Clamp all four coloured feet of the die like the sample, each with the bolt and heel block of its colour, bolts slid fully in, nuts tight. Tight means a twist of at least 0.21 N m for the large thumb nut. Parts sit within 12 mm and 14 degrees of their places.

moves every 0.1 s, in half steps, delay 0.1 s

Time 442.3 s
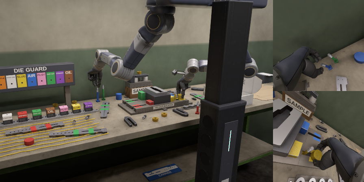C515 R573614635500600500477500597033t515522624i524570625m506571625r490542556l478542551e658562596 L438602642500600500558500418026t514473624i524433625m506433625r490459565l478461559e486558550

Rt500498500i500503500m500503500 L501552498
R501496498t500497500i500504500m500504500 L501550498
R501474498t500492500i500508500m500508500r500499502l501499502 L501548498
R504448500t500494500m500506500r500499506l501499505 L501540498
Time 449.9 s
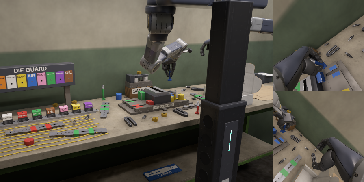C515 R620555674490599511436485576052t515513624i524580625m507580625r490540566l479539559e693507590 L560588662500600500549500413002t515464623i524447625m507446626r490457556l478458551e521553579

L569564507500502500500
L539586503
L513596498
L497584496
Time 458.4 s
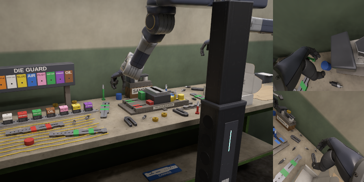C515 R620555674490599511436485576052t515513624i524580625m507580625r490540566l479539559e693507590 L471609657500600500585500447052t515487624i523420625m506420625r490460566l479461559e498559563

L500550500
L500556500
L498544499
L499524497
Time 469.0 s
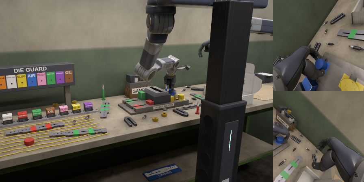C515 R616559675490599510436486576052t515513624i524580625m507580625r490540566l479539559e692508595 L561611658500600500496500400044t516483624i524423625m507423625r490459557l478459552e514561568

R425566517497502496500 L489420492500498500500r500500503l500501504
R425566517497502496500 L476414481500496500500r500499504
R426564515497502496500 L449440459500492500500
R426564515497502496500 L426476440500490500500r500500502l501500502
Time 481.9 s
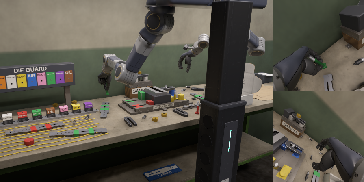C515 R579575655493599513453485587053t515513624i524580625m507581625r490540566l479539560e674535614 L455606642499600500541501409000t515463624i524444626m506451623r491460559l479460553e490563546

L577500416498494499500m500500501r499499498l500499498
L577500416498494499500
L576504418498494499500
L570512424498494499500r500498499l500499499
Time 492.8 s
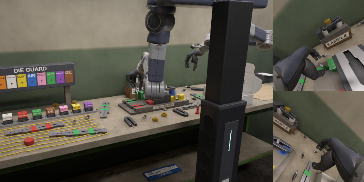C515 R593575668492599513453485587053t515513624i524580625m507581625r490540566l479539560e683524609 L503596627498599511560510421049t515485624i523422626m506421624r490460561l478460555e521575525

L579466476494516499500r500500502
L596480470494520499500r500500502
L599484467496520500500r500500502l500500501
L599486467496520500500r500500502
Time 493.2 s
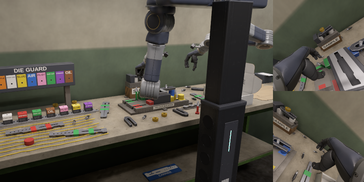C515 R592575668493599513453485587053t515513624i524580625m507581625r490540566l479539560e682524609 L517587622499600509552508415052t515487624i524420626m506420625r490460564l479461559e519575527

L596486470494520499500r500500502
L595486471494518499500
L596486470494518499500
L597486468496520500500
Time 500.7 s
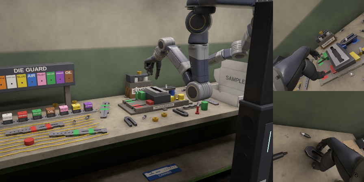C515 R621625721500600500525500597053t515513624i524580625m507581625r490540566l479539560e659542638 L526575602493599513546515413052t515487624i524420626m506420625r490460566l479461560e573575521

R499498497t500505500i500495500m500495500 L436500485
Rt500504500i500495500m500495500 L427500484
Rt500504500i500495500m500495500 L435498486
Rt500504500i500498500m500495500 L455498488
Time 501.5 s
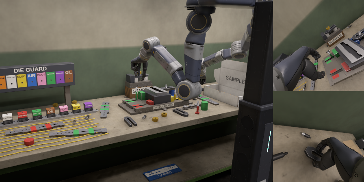C515 R620625721500600500525500597037t515520624i524572626m506572625r490540566l479539560e659542638 L507575599493599513546515413052t515487624i524420626m506420625r490460566l479461560e563575525

Rt502528492r500500497l501500497
R501494498t502528492i499485496m500486496r500500497l501501497
R501482498r500500497
R500466496r500500497l500500498
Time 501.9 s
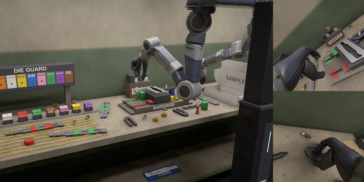C515 R621625721500600500525500597034t515522624i524571625m506571625r490540562l479539556e659542638 L507575599493599513546515413052t515487624i524420626m506420625r490460566l479461560e563575525

R496442491500498500500r500500497l500500498
R489424478500496500500e545480510
R471434448500488500500e548488503
R451458420500482500500r499501498l500501499e539504494
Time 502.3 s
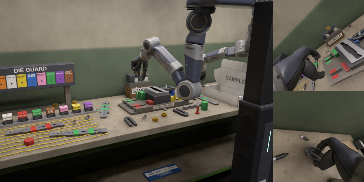C515 R620617720500600500524500597034t515521624i524570625m507571625r490540559l479540553e667540639 L507575599493599513546515413052t515487624i524420626m506420625r490460566l479461560e564575525

R443474407500478500500e526512489
R443474407500478500500e518510491
R443474407498478499500r500501499l500501499e510508494
R443476407498478499500e500508496
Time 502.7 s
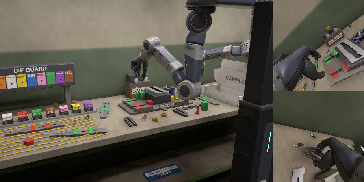C515 R608608701500600501509499600034t515521624i524570625m507571625r490541557l478541552e675541637 L507575599493599513546515413052t515487624i524420626m506420625r490460566l479461560e563575525

R442474409499478502500e495504497
R442474409499478502500m499486495r500502499e489504499
R443474407500480500500e483504502
R443474407500480500500e476502503
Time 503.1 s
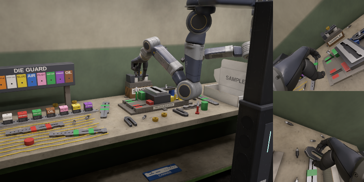C515 R596603682500600500492500600034t515521624i524570625m506571625r490542556l478542551e675543636 L507575599493599513546515413052t515487624i524420626m506420625r490460566l479461560e563575525

R442474409500478500500e471502503
R442474409498478499500e466500505
R444474408498478499500e461500506
R446472409500478500500e455498504
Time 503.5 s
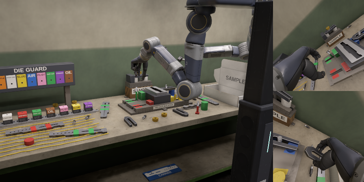C515 R585599664500600501479499598034t515521624i524570625m506571625r490543556l478542551e669543636 L507575599493599513546515413052t515487624i524420626m506420625r490460566l479461560e563575525

R444474408500478500500e449498503
R444476410499480502500e443498502
R446482413499480502500e442498499
R451490420500480500500e445500494
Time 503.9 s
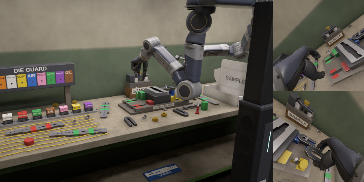C515 R571593642500600500461500592034t515521624i524570625m506571625r490543556l478542551e658543637 L507575599493599513546515413052t515487624i524420626m506420625r490460566l479461560e563575525

R471514448e467508490
R492536480e492512489
R503528499
hold
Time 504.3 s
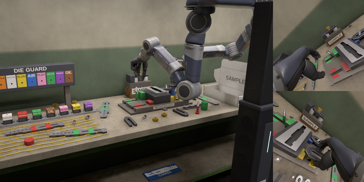C515 R564596630500600501453500588034t515521624i524570625m506571625r490543556l478542551e651545635 L507575598493599513546515413052t515487624i524420626m506420625r490460566l479461560e563575525

hold
hold
hold
hold
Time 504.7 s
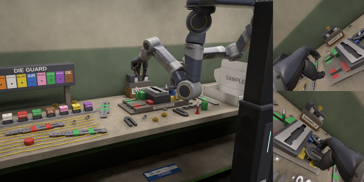C515 R564598631500600500453500588034t515521624i524570625m506571625r490543556l478542551e651545635 L507575599493599513546515413052t515487624i524420626m506420625r490460566l479461560e564575525

R503498499 L503498499
hold
hold
R503496499
hold
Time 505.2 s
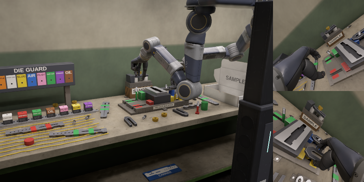C515 R564598631500600500453500588034t515521624i524570625m506571625r490543556l478542551e651545635 L507575599493599513546515413052t515487624i524420626m506420625r490460566l479461560e563575525

hold
R502514501
R502534501
R503542499
R503540499
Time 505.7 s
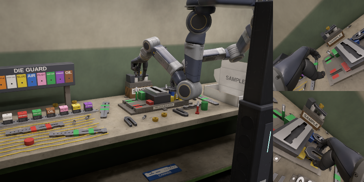C515 R564603631500600500454500589034t515521624i524570625m506571625r490543556l478542551e652546633 L507575599493599513546515413052t515487624i524420626m506420625r490460566l479461560e563575525

R501530498
R502520496e498502499
R503508499
hold
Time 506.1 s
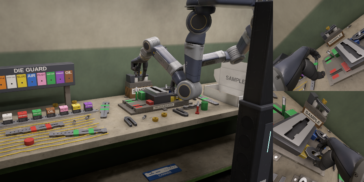C515 R564609631500600500453500589034t515521624i524570625m506571625r490543556l478542551e652549632 L507575599493599513546515413052t515487624i524420626m506420625r490460566l479461560e563575525

hold
R501500498500498500500t503522495i498489498m500489496
Rt501508499i499496500m500496499 L503498499500498500500
R503500499500500500500t500499500i500501500m500501500
R504500497500502500500t500498500i501502500m500502500 L507500499500502500500
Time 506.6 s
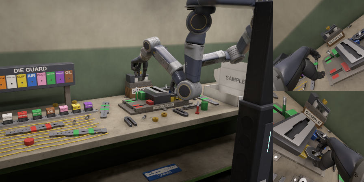C515 R564609631500600500453500588035t515521624i524571626m506571625r490543556l478542551e652549632 L507575599493599513547515413052t515487624i524420626m506420625r490460566l479461560e563575525

Rt500497500i500503500m500503500 L527508500500508500500
R501494498t500496500i500504500m500504500 L553516503498512499500
R501472498t500494500i500507500m500508500r500498504l500498504 L578522507498518499500
R504446500m500506500l500499503 L595528509496522498500
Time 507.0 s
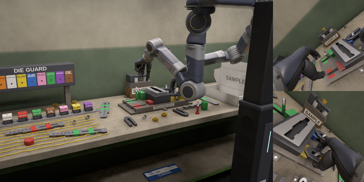C515 R564609631500600500453500589044t515516624i524575626m506575626r490543556l478542551e652549632 L515577599494599512541514410052t515487624i524420626m506420625r490460566l479461560e568576524

R514428503t500498500r500498507l501498506e509476521 L600530507496522498500
R525422509502500501500r500500504e521472525 L600530507496522498500
R553438519504500502500r500500504l501499504e553480519 L599530509496522498500
R582458529505500503500e587488511 L599530509496524500500
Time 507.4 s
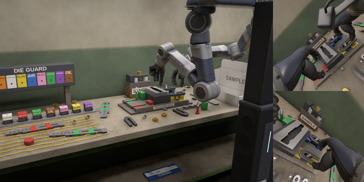C515 R567595632500600501453499588052t515513624i524580626m506580626r490541562l479539557e654544636 L534583601497599511528511405052t515487624i524420626m506420625r490460566l479461560e581574518

R596468532505500503500r500500502l500500502e604486505 L599530509496524500500
R596468532505500503500e606480499 L599530509496522498500
R593468533505500503500r500499501e608476491 L599532509496522498500
R593468533506500501500r500499501e609470482 L597532508496522500500e519490476
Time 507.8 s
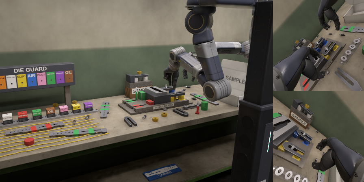C515 R588586640496600505453494588052t515513624i524580626m506580626r490541565l479539560e675541637 L558591604499600507509507401052t515487624i524420626m506420625r490460566l479461560e590571512

R593468533506500501500e611464474 L596530507496522500500
R593468533505500503500e609456464 L598530506496524500500
R591470534505500503500e607452455 L597530508496524500500
R587470532505500503500e599450445 L597530508496522498500
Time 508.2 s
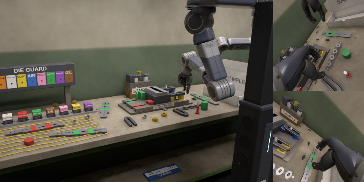C515 R608579648494599510453489588052t515513624i524580626m506580626r490540566l479539560e699533631 L579598606500600504491503400052t515487624i524420626m506420625r490460566l479461560e593569507

R573474525505500503500e579454449 L596530507498522499500
R552482516 L591530507497522501500
R526490507 L573524507497518501500
R506496501 L552518505498512499500
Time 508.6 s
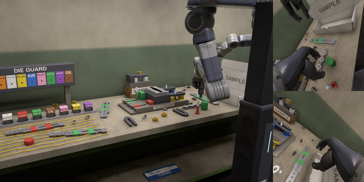C515 R623575654493599513454485587052t515513624i524580626m506580626r490540566l479539560e717524621 L600605608500600501475501403052t515487624i524420626m506420625r490460566l479461560e589571507

L527508500498506499500
hold
R499498497
hold
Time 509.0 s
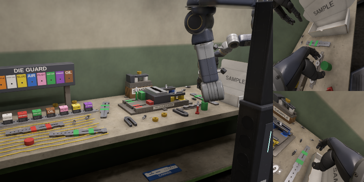C515 R623575654493599512453486587052t515513624i524580626m506580626r490540566l479539560e718523620 L605606609500600499471499404052t515487624i524420626m506420625r490460566l479461560e585572510

hold
L499500497
R496500498
hold
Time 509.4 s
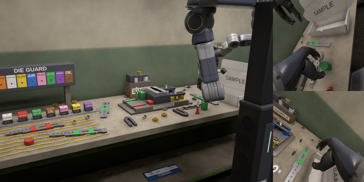C515 R623575654493599513454486587052t515513624i524580626m506580626r490540566l479539560e718523620 L605606609500600500471500404052t515487624i524420626m506420625r490460566l479461560e585572510

R497498496
hold
R499498497502500501500
hold
L498512499
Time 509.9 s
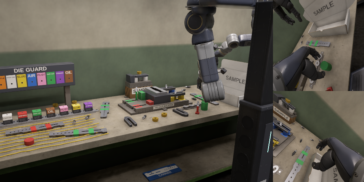C515 R622575654493599513454485587052t515513624i524580626m506580626r490540566l479539560e717523620 L605607609500600500471500404052t515487624i524420626m506420625r490460566l479461560e585572510

L498536499
L499552497
L499552497
L499536497
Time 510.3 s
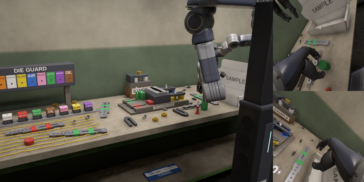C515 R622575654493599513454485587052t515513624i524580626m506580626r490540566l479539560e718523620 L605613609500600499471499404052t515487624i524420626m506420625r490460566l479461560e586572509

L499516497
hold
hold
hold
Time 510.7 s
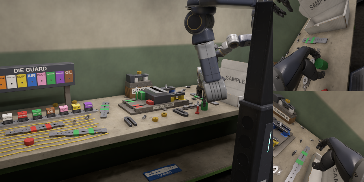C515 R622575654493599513454485587052t515513624i524580626m506580626r490540566l479539560e718523620 L605618609500600500471500404052t515487624i524420626m506420625r490460566l479461560e586572508

hold
hold
L496498498
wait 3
Lt500495500i500505500m500505500
hold
Lt500495500i500505500m500505500
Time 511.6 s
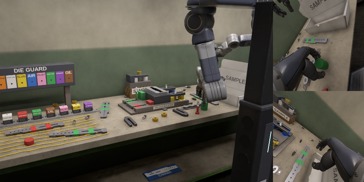C515 R622575654493599513454485587052t515513624i524580626m506580626r490540566l479539560e718523620 L605618609500600500471500404050t515486624i524421626m506421625r490460566l479461560e586572508

Lt500496500i500506500m500505500
Lt500496500i500506500m500505500
Lt500496500i500503500m500505500
Lt500496500i500500499m500501500
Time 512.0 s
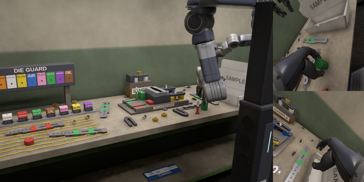C515 R622575654493599513454485587052t515513624i524580626m506580626r490540566l479539560e718523620 L605618609500600500471500404038t515480624i524427626m506428625r490460566l479461560e586572508

Lt500499500i500503500m500501500
Lt501492499i499507499m500504499r500500499l500500499
Lt501484496i499512498m500509497r500500497l501500497
L499500497t502479495i498513497m500511496
L499498497r500500497l501499497
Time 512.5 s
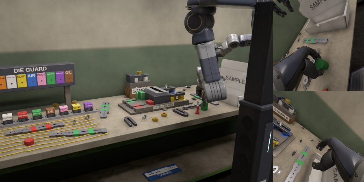C515 R622575654493599513454485587052t515513624i524580626m506580626r490540566l479539560e718523620 L605618609500600500471500404033t515478624i524429626m506430625r490460564l479461558e586572508

L499484497t502478495i498513497m500511497r500500497l501500497e504498500
L499464497t502478494r500500497l500500498e503498504
L499434497r500500497l500500498e493502510
L498410499e478510520
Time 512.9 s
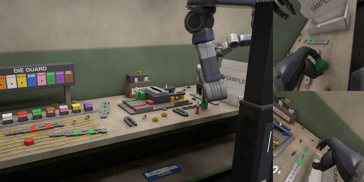C515 R622575654493599513454485587052t515513624i524580626m506580626r490540566l479539560e718523620 L604613609500600499471499404032t515478625i524430626m506431626r490460560l479461555e587571508

L493400501r500499497l500499498e461516536
L487400500501500498500e431522554
L462418500e407518557
L429440501r499499499l500499499e402510548
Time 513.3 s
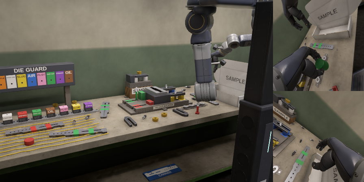C515 R623575654492599513454485587052t515513624i524580626m506580626r490540566l479539560e718523620 L603593610500600500471500404032t515478624i524430626m506431626r491459557l479460552e579574515

L404460506
L394478508500500500500
R500498496 L392490509r500499499l500499499
L393492507
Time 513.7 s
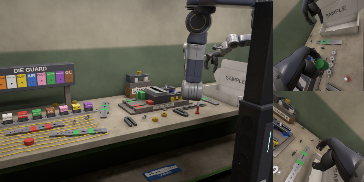C515 R622575654493599513454485587052t515513624i524580626m506580626r490540566l479539560e718523620 L585586611501600500471500404032t515478624i524430626m506431626r490459557l478459552e565575522

L392490509
L391490511
L391490511
L392490509
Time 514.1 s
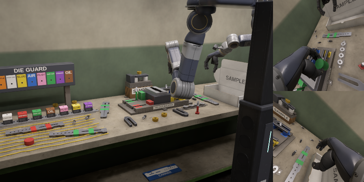C515 R622575654493599513454485587052t515513624i524580626m506580626r490540566l479539560e718523620 L559585614500600500471500404032t515478624i524430626m506431626r490458556l478458551e555574524

L393490507
L394490508e430474509
L393488510e429470510
L392488511e433468512
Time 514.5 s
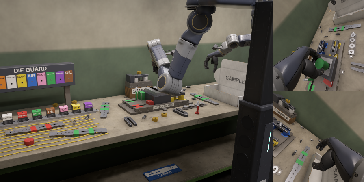C515 R622575654493599513454485587052t515513624i524580626m506580626r490540566l479539560e718523620 L535583616500600500471500404032t515478624i524430626m506431626r490458556l478458551e540570526

L393490510e439466513
L393490510e442464515
L393490510e445462519
L396492509e449458521
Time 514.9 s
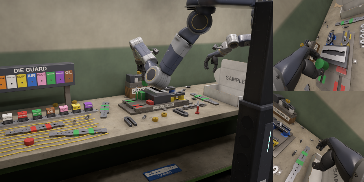C515 R622575654493599513454485587052t515513624i524580626m506580626r490540566l479539560e718523620 L511582619501600500471500404032t515478624i524430626m506431626r490458556l478458551e527563529

L406514507e461466518
L422544507
L451574504
L481590501
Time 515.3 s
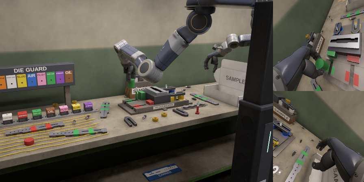C515 R622575654493599513454485587052t515513624i524580626m506580626r490540566l479539560e718524620 L492589621501600500471500404032t515478624i524430626m506431626r490458556l478458551e519556532

L499586497
L504564497
L504534497
L504510497
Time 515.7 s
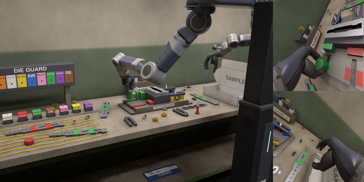C515 R622575654493599513454485587052t515513624i524580626m506580626r490540566l479539560e718523620 L490606621501600500471500404032t515478624i524430626m506431626r490458556l478458551e522559534

hold
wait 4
L504494497
hold
hold
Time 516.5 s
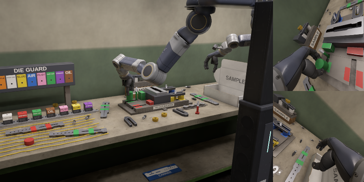C515 R622575654493599513454485587052t515513624i524580626m506580626r490540566l479539560e718523620 L491606621500600500471500404032t515478624i524430626m506431626r490458556l478458551e523559533

hold
L502502501
L503510504
L504512502
L503508499
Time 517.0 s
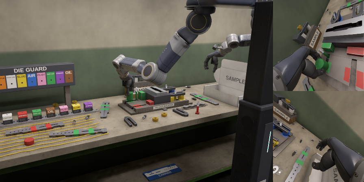C515 R622575654493599513454485587052t515513624i524580626m506580626r490540566l479539560e718523620 L491608622500600500471500404032t515478624i524430626m506431626r490458556l478458551e523559534

hold
hold
R491522482498504499500t500504500i499495500m500495500 L501500498t501483496i499510498m499508497r500499500
R480550465495510497500t500505500 Lt500494499i500503499m500503499
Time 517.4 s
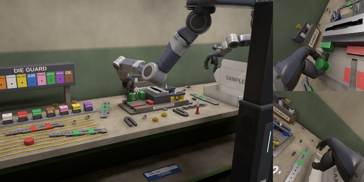C515 R622575654493599513454485587052t515513624i524580626m506580626r490540566l479539560e718523620 L491609622500600500471500404032t515478624i524430626m506431626r490458556l478458551e524560534

R470570453493514496500t500505500i500494500m500495500e449572512 Lt500501500i500499500m500499500r500501500
R467582447493516496500t500505500m500496500e442576508 Lt500502500i500498500m501498500r500501500
R465586441493516496500m500498499e437578499 Lt500503500i499497500m500497500
R465588441491516495500t501510498i499494499m500494498r500500498l500500498e436576489 L500494496t500504500i499496500m500496500
